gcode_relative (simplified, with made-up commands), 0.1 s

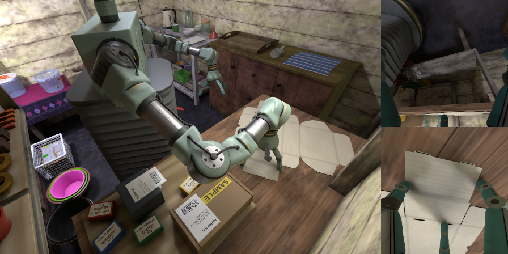R 506 -322 836, 2 3 -100, -65 76 1, 131, tips 0 -80 147, 68 36 148, -55 32 149. L 474 238 786, 8 -43 -90, 77 60 -22, 142, tips 0 109 127, 95 -55 129, -95 -55 129. Base. Camera 203 -729 1435, 6 73 -68, 99 -15 -6

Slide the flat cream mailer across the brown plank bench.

T1 G91 G1 X-5.0 Y8.1 Z-0.1 A0.1 B0.1 C-1.1 S114.6
T1 M100 (thumb) 0.0 1.3 0.4
T1 M100 (index) -1.7 -0.5 0.6
T1 M100 (middle) 1.4 -1.0 0.4
